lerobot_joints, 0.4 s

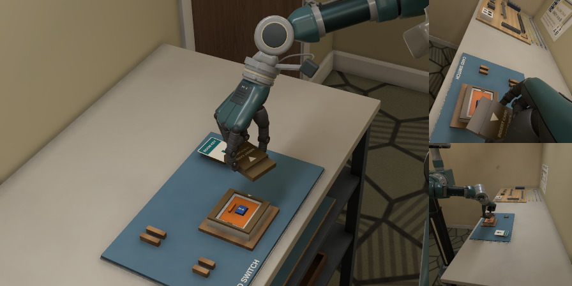R joints -28 100 17 111 128 -53 -47, 420 -278 119, -11 9 -99, 52 86 2, 36, tips 14 12 124, 15 81 125, 7 45 63, -10 43 56, -22 42 51. Torso joints 681. Camera 161 612 920, 26 -72 -64, -95 -30 -6
{"j1.pos": -27.5, "j2.pos": 99.7, "j3.pos": 17.3, "j4.pos": 111.2, "j5.pos": 128.0, "j6.pos": -52.6, "j7.pos": -46.7, "grip.pos": 38, "thumb_x.pos": 14.0, "thumb_y.pos": 12.2, "thumb_z.pos": 124.1, "index_x.pos": 14.8, "index_y.pos": 81.1, "index_z.pos": 125.3, "middle_x.pos": 6.5, "middle_y.pos": 45.4, "middle_z.pos": 62.6, "ring_x.pos": -9.9, "ring_y.pos": 43.3, "ring_z.pos": 56.0, "little_x.pos": -22.0, "little_y.pos": 42.0, "little_z.pos": 50.7, "t1.pos": 681.3}

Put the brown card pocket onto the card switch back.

{"j1.pos": -42.3, "j2.pos": 109.7, "j3.pos": 27.3, "j4.pos": 104.5, "j5.pos": 142.6, "j6.pos": -59.9, "j7.pos": -71.6, "grip.pos": 22, "thumb_x.pos": 15.3, "thumb_y.pos": 35.1, "thumb_z.pos": 120.3, "index_x.pos": 16.6, "index_y.pos": 58.4, "index_z.pos": 121.6, "middle_x.pos": 6.5, "middle_y.pos": 45.5, "middle_z.pos": 62.5, "ring_x.pos": -10.0, "ring_y.pos": 43.5, "ring_z.pos": 56.0, "little_x.pos": -21.6, "little_y.pos": 42.0, "little_z.pos": 50.6, "t1.pos": 681.3}
